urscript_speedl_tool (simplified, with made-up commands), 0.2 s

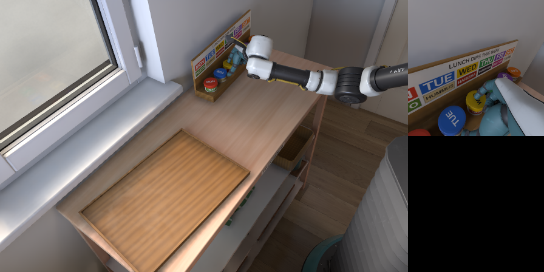R 39 778 1069, -47 87 10, 9 -7 99, 41, tips 15 9 124, 18 85 125, 6 43 74, -10 40 66, -22 39 60. Base. Camera 848, -6 74 68, 100 8 0

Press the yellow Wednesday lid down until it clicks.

speedl(in_tool([0.066, 0.009, -0.109, 0.00, 0.00, 0.00]), a=5)
rq_move(118)
set_thumb([0.000, -0.041, 0.000])
set_index([-0.011, 0.051, 0.001])
set_middle([0.000, 0.000, 0.000])
set_ring([0.000, 0.000, 0.000])
set_little([0.000, 0.000, 0.000])
set_base([0.000, 0.000, 0.00])
